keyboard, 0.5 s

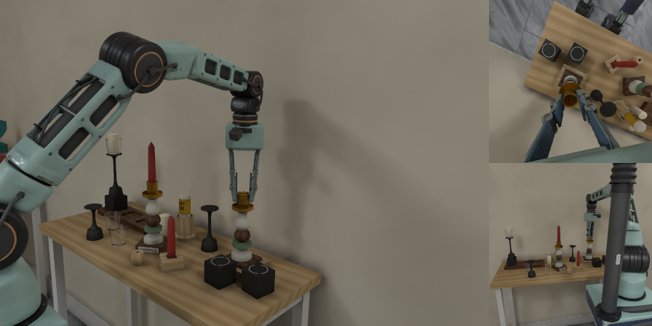R 5 315 1042, 0 100 -1, -100 0 1, 30. Base. Camera 517, 1 22 98, 100 -3 0

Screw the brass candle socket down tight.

> q1 z13
